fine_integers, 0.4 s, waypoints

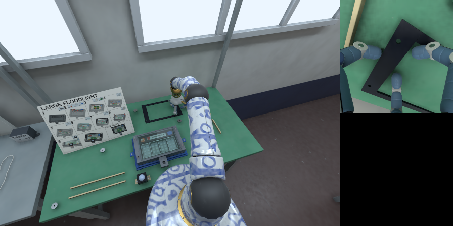R 667 -127 806, 1 -7 -100, 0 100 -7, 51, tips 0 -33 135, 29 17 134, -28 17 134. Base. Camera 14 129 1605, 61 -19 -77, -29 -96 0
66660,-12672,80554,-31,31337,-1050,5054,0,-3321,13475,2910,1669,13425,-2830,1706,13397,0,0,0

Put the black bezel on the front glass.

66641,-12677,79719,-25,31316,-1058,4740,0,-3121,13275,2592,1468,13264,-2635,1507,13289,0,19,1
